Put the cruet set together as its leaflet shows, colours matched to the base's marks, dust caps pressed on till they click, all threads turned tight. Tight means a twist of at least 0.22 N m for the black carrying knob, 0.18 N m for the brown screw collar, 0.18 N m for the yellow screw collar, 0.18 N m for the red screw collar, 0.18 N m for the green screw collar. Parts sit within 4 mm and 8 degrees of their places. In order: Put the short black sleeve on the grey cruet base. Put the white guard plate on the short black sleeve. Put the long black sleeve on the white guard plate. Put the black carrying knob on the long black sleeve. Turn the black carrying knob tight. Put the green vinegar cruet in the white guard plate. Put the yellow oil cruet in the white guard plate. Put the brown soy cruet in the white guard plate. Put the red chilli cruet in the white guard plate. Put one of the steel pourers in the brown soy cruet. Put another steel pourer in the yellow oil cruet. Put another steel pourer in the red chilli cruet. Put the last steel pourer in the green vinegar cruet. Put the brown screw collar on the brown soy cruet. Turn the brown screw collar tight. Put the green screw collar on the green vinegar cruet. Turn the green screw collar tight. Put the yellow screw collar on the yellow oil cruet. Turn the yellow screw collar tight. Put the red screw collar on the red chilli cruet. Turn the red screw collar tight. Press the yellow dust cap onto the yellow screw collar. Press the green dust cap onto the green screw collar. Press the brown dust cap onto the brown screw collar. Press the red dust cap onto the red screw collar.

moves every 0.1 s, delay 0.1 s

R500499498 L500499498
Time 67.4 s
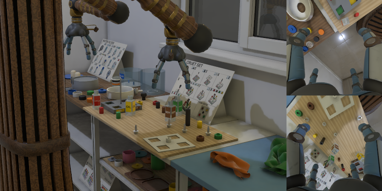C514 R536612752500600500436500577195t500390679i609500679m500609679r391500679e552547649 L409595854500600500564500423195t500610679i610500679m500390679r390500679e471531771

B500502500
B501507499
L499499499 B503513497
B504520496
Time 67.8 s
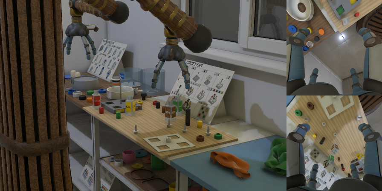C514 R535612752500600500436500577195t500390679i609500679m500609679r391500679e552547649 L409595855500600500564500423195t500610679i610500679m500390679r390500679e470531772

B505527495
B507533493
B508538492
B509542492
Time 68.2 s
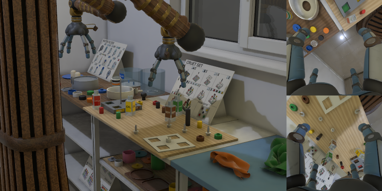C514 R531612762500600500438500578195t500390679i609500679m500609679r391500679e546547657 L406595867500600500562500422195t500610679i610500679m500390679r390500679e467531781

B510547491
B511551490
B511554489
B511557488
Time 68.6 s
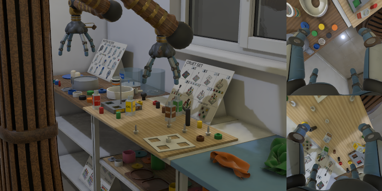C514 R525612776500600500440500580195t500390679i609500679m500609679r391500679e537547672 L403595884500600500560500420195t500610679i610500679m500390679r390500679e461531798

B512559488
B513560488
B513561488
R500500499 B512561488
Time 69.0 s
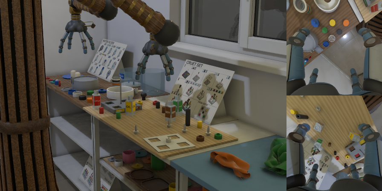C514 R516612798500600500443500582195t500390679i609500679m500609679r391500679e525547691 L399595911500600500557500418195t500610679i610500679m500390679r390500679e454531820

B512559488
B512557489
B511555489
B510552489
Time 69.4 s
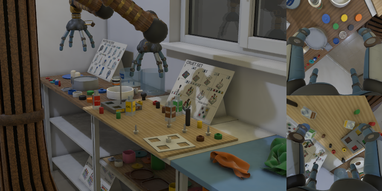C514 R509612818500600500446500584195t500390679i609500679m500609679r391500679e514547711 L396595935500600500554500416195t500610679i610500679m500390679r390500679e448531842

B510548490
B509543492
B508538493
B507533493
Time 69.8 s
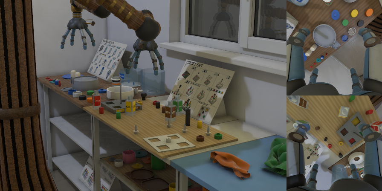C514 R504612834500600500449500586195t500390679i609500679m500609679r391500679e506547727 L394595954500600500551500414195t500610679i610500679m500390679r390500679e443531860

B506528494
B504521496
B503514497
B502508498
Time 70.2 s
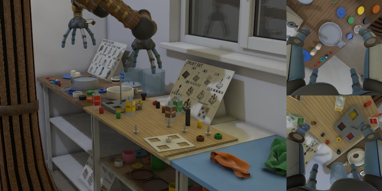C514 R502612842500600500450500587195t500390679i609500679m500609679r391500679e501547737 L394595964500600500550500413195t500610679i610500679m500390679r390500679e441531871

hold
hold
hold
hold
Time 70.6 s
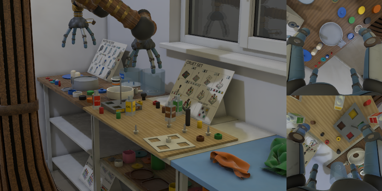C514 R501612843500600500450500587195t500390679i609500679m500609679r391500679e500547738 L394595965500600500550500413195t500610679i610500679m500390679r390500679e441531873

hold
hold
L500498499
R500498498e502503502 Le502503501
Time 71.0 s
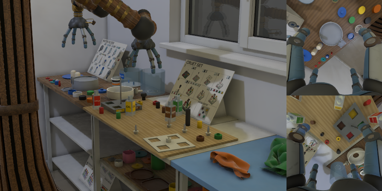C514 R501612843500600500450500587195t500390679i609500679m500609679r391500679e500547739 L394595966500600500550500413195t500610679i610500679m500390679r390500679e440531873

Re504508502 Le503507502
Re504510503 Le503509502
Re504509503 Le503509503
Re504509504 Le502509503
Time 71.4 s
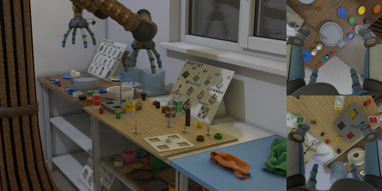C514 R502612843500600500450500587195t500390679i609500679m500609679r391500679e501550739 L394595966500600500550500413195t500610679i610500679m500390679r390500679e441533874

R499500499e504508503 L498499498e502508502
Re503505503 L499500498e502505502
Le501502501
hold
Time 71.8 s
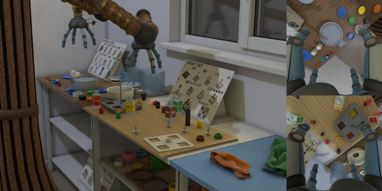C514 R501612843500600500450500587195t500390679i609500679m500609679r391500679e503553739 L394595966500600500550500413195t500610679i610500679m500390679r390500679e442537874

R499500498
hold
hold
R500499499t500502500i499500500m500499500r501500500 L492499495500499500500
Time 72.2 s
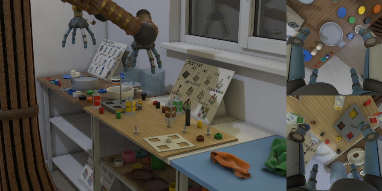C514 R501612843500600500450500587195t500390679i609500679m500609679r391500679e503554739 L394595966500600500550500413195t500610679i610500679m500390679r390500679e442537875

R501498498t500507500i493500500m500493500r507500500 L483498490500497500500
R501497498t500512500i488500500m500488500r512500500 L471499482501495500500
R501497498t500511500i489500500m500489500r511500500 L461499476501494500500e500497502
Rt500508500i489500500m500489500r511500500 L455499471500492500500e503488506
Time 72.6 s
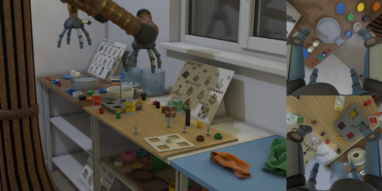C514 R502611843500600500450500587180t500400679i600500679m500600679r400500679e503553739 L384595960500600501554501416195t500610679i610500679m500390679r390500679e441539874

R501498498t500505500i489500500m500489500r511500500 L455499469499491500500e500493507
R501498498t500504500i489500500m500489500r511500500 L456499468499491500500e495504506
R502498498t500506500i489500500m500489500r511500500 L457499468499491501500e494504507
R503500497t500507500i489500500m500489500r511500500 L456499467499490501500e498489513
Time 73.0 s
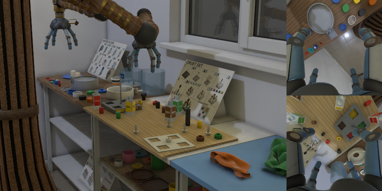C514 R502611843500600500450500587160t500408679i587500679m500587679r413500679e503553739 L365595947501600501565500424195t500610679i610500679m500390679r390500679e441536877

R504502497t500508500i489500500m500489500r511500500 L456499467499489500500e496487518
R505503497t500508500i489500500m500489500r511500500 L456499469499489500500e490498518
R506503497t500509500i489500500m500489500r511500500 L454500471499488501500e484505519
R506503496t500509500i489500500m500489500r511500500 L451500476499487501500
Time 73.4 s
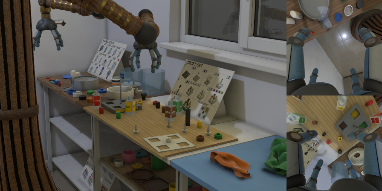C514 R505612842500600500450500587137t500417679i574500679m500574679r426500679e504553739 L346595934501600500577500436195t500610679i610500679m500390679r390500679e437534885

R506504496t500509500i488500500m500488500r512500500 L449499481500486500500
R506504497t500509500i488500500m500488500r512500500 L449499483500485500500
R506503497t500510500i488500500m500488500r512500500 L449499483500486501500e466502531
R506504496t500512500i487500500m500487500r513500500 L454499484500487501500
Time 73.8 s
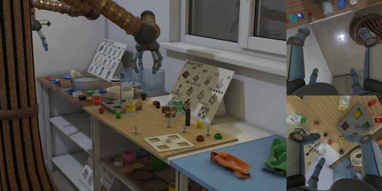C514 R508614841500600500450500587112t500429679i560500679m500560679r440500679e504553737 L323595926501600500589499454195t500610679i610500679m500390679r390500679e424536899

R507505496t500512500i487500500m500487500r513500500 L462499484500489501500e474493525
R508506496t500512500i487500500m500487500r513500500 L475499488500493501500e485486519
R508507496t500513500i487500500m500487500r513500500 L488499493500496501500e494485511
R508507496t500513499i487500499m500487499r513500499 L496499496
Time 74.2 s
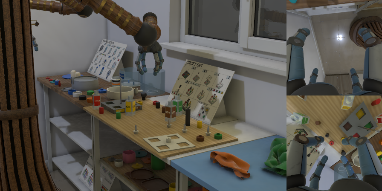C514 R510616840500600500450500587086t500442679i547500679m500547679r453500679e504553736 L309595921501600501594500466195t500610679i610500679m500390679r390500679e411533911

R507507496t500513499i487500499m500487499r513500499
R507507496t500513500i494500500m500494500r506500500
R507507496t500512500i495500500m500495500r505500500 L500499499
R507507496t500511500i496500500m500496500r504500500
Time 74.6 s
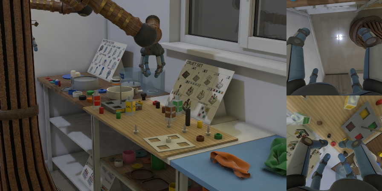C514 R514620839500600500450500587053t500460679i533500679m500533679r467500679e503554735 L308595920500600500595500468195t500610679i610500679m500390679r390500679e411532913

R507507496t500503499i494500498m500493498r507500498
R506506496t500511495i479500491m500479491r521500491
R505506497t500504500i499500500m500499500r501500500
R505507497t500508497i491500496m500492496r508500496
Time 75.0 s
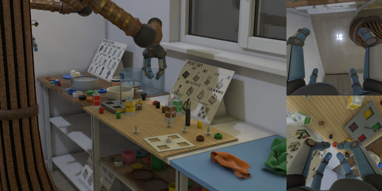C514 R517623838500600500450500587037t500468677i525500677m500525677r475500677e503554735 L308595920500600500595500468195t500610679i610500679m500390679r390500679e411532912

R505508497t500495503i510500505m500510505r490500505
R505507497t500498502
R505507497
R505507496i503500501m500503501r497500501
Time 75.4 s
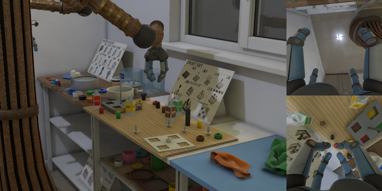C514 R520627837500600500450500587037t500470679i527500678m500527678r473500678e502555734 L308595920500600500595500468195t500610679i610500679m500390679r390500679e411532912

R504506497
R502504498
R500503498
R500503498
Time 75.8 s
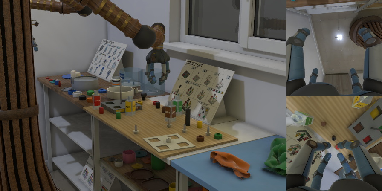C514 R521629837500600500450500587038t500471679i529500679m500528679r472500679e502556734 L308595920500600500595500468195t500610679i610500679m500390679r390500679e411532912

R500503499
R500502499
R500502498
R501503498
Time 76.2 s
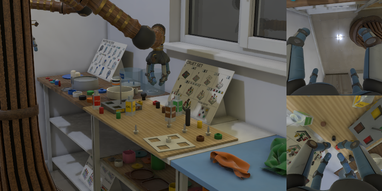C514 R522631837500600500450500587038t500471679i529500679m500528679r472500679e502556734 L308595920500600500595500468195t500610679i610500679m500390679r390500679e411532912

R500504498
R500509499
R500514499
R499518498e497502504
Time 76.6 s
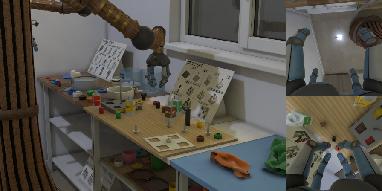C514 R522635837500600500450500587038t500471679i529500679m500528679r472500679e501557735 L308595920500600500595500468195t500610679i610500679m500390679r390500679e411532912

R499519498e497503504
R500519498e496505504
R500518499e495505505
R499516499e496504505
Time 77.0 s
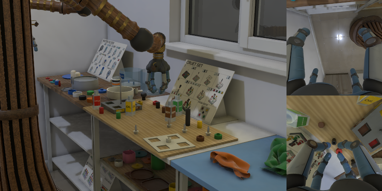C514 R522642837500600500450500587038t500471679i529500679m500528679r472500679e499559735 L308595920500600500595500468195t500610679i610500679m500390679r390500679e411532912

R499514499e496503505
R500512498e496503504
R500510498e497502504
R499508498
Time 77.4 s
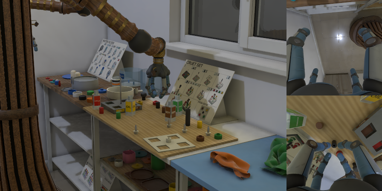C514 R522650837500600500450500587038t500471679i529500679m500528679r472500679e497561737 L308595920500600500595500468195t500610679i610500679m500390679r390500679e411532912

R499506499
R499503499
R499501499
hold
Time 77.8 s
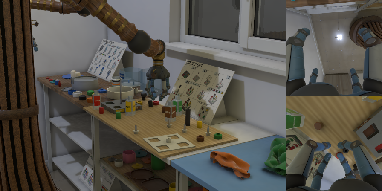C514 R522652837500600500450500587038t500471679i529500679m500528679r472500679e497562737 L308595920500600500595500468195t500610679i610500679m500390679r390500679e411532912

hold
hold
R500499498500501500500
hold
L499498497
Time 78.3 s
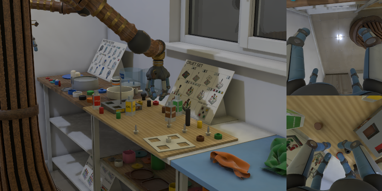C514 R522652837500600500451500587038t500471679i529500679m500528679r472500679e496562737 L308595920500600500595500468195t500610679i610500679m500390679r390500679e411532912

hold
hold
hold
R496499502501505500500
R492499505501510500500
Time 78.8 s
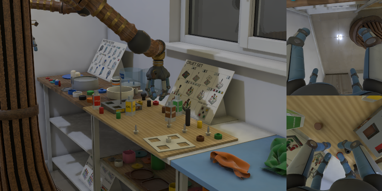C514 R522652837500600500451500587038t500471679i529500679m500528679r472500679e496562737 L308595920500600500595500468195t500610679i610500679m500390679r390500679e411532912

R489499506500514500500
R489499506500516499500
R488500507500516500500
R488500507500516500500
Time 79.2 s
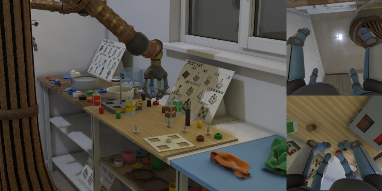C514 R518652840500600500469500595038t500471679i529500679m500528679r472500679e494565739 L308595920500600500595500468195t500610679i610500679m500390679r390500679e411532912

R489499507500516500500
R488499507500515500500e495503509
R488499506500515500500e496503509
R489499506500514500500e494503508
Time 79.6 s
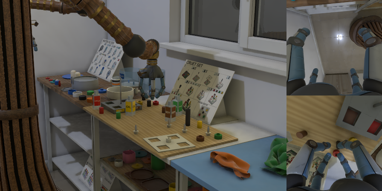C514 R513652844500600500493500600038t500471679i529500679m500528679r472500679e490567742 L308595920500600500595500468195t500610679i610500679m500390679r390500679e411532912

R492499504500510500500e495502507
R496499501500505500500
R499500499
hold
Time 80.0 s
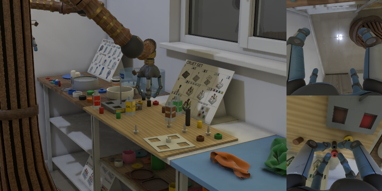C514 R509652846500600500509500600038t500471679i529500679m500528679r472500679e489568744 L308595920500600500595500468195t500610679i610500679m500390679r390500679e411532912

hold
hold
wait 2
R499498498
R499498497
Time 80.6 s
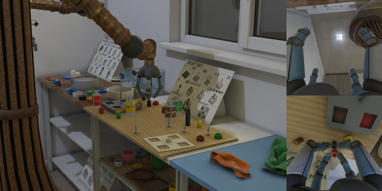C514 R510652846500600500509500600038t500471679i529500679m500528679r472500679e489568744 L308595920500600500595500468195t500610679i610500679m500390679r390500679e411532912

hold
hold
hold
R499506499
R500513499501501499500
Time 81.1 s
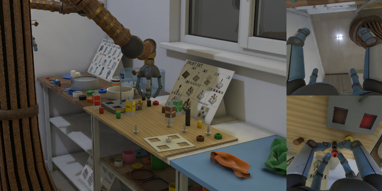C514 R509652845500600500509500600038t500471679i529500679m500528679r472500679e488569744 L308595920500600500595500468195t500610679i610500679m500390679r390500679e411532912

R500516499
R499514499500500500500
R499509499
R499503499
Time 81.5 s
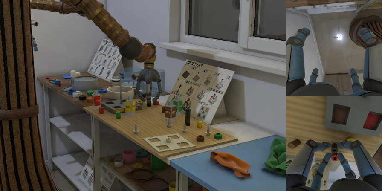C514 R509659845500600500510500600038t500471679i529500679m500528679r472500679e487570745 L308595920500600500595500468195t500610679i610500679m500390679r390500679e411532912

hold
hold
Rt500503500i497500500m500497500r503500500
Rt500505500i495500500m500495500r505500500
Rt500505500i495500500
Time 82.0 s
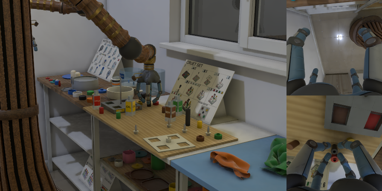C514 R509660846500600500509500600037t500471679i528500679m500528679r472500679e486570745 L308595920500600500595500468195t500610679i610500679m500390679r390500679e411532912

Rt500505500i495500500m500495500r505500500
Rt500505500i495500500m500495500r505500500
Rt500503499i496500498m500496498r504500498
Rt500502500i498500500m500498500r502500500
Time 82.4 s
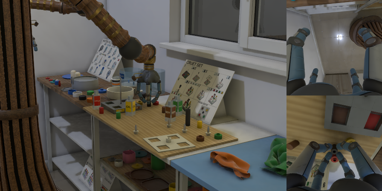C514 R509660846500600500509500600025t500478679i522500679m500522679r478500679e486570745 L308595920500600500595500468195t500610679i610500679m500390679r390500679e411532912

Rt500502499i497500499m500497499r503500499
Rt500505498i493500497m500493497r508500497
Rt500508496i488500494m500488494r512500494
Rm500488494r512500494
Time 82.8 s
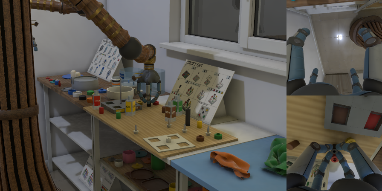C514 R509660846500600500509500600021t500480679i520500679m500521679r480500679e486570745 L308595920500600500595500468195t500610679i610500679m500390679r390500679e411532912

hold
Rt500505497i492501495m499491495r509500495
Ri492501496m499492496r508500496
hold
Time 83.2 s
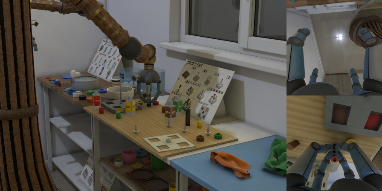C514 R509660846500600500509500600019t500481678i519500678m501519678r481500678e486570745 L308595920500600500595500468195t500610679i610500679m500390679r390500679e411532912

hold
R500498499
R500492499
R498483498
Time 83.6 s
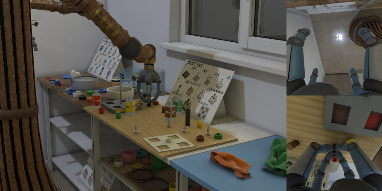C514 R509660846500600500509500600019t500481678i519500678m501520678r481500678e486570745 L308595920500600500595500468195t500610679i610500679m500390679r390500679e411532912

R493471496e507496494
R487461495e508495491
R480457494t500506497i491501495m499491495r509500495e505497492
R474457492t500507497i489501495m499489495r511500495e503498493
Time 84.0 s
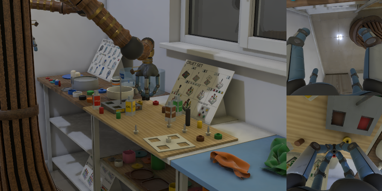C514 R507650845500600500509500600019t500481678i519500678m501520678r481500678e488569741 L308595920500600500595500468195t500610679i610500679m500390679r390500679e411532912

R471459492t500508496i488501494m498488494r512500493
R470460491
R468461491
R468461491t500507496e509491501
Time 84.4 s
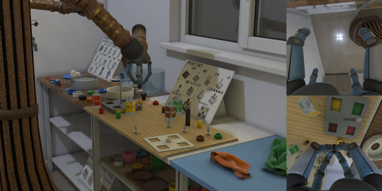C514 R494630842501600501509499600019t500481678i519500678m500519678r481500678e489570737 L308595920500600500595500468195t500610679i610500679m500390679r390500679e411532912

R468461491e524477501
R468462491e532466503
R467465491e533460506
R469469491e531459508
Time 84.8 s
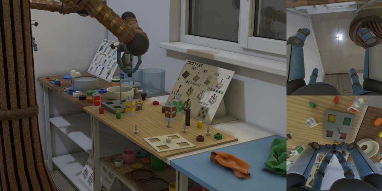C514 R480613838501600501510499600019t500481678i519500678m500519678r481500678e496562737 L308595920500600500595500468195t500610679i610500679m500390679r390500679e411532912

R476482493e521471507
R485495495e510485505
R492507497e502497501
R498514498500500501500
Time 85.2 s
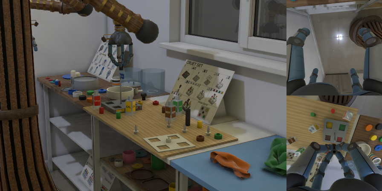C514 R470605836501600500509499600019t500481678i519500678m500519678r481500678e506550739 L308595920500600500595500468195t500610679i610500679m500390679r390500679e411532912

R500512499
R500505499
R499501498
hold
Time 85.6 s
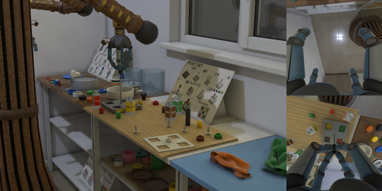C514 R469610836500600500510500600019t500481678i519500678m500519678r481500678e505551738 L308595920500600500595500468195t500610679i610500679m500390679r390500679e411532912

hold
hold
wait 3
R500501499
R500502499
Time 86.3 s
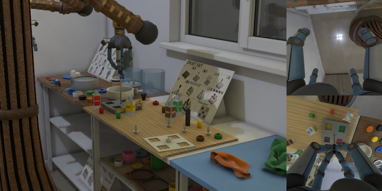C514 R469610836500600500510500600019t500481678i519500678m500519678r481500678e505551738 L308595920500600500595500468195t500610679i610500679m500390679r390500679e411532912

R499503499
R499504498
R500504498
R500504499
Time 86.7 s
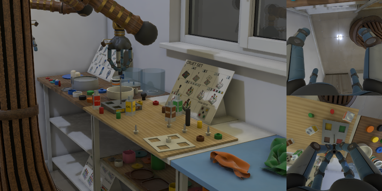C514 R469612836500600500509500600019t500481678i519500678m500519678r481500678e504552738 L308595920500600500595500468195t500610679i610500679m500390679r390500679e411532912

R499503499
R499503499i488502494m499487493r511499494
R500502498
R500502498
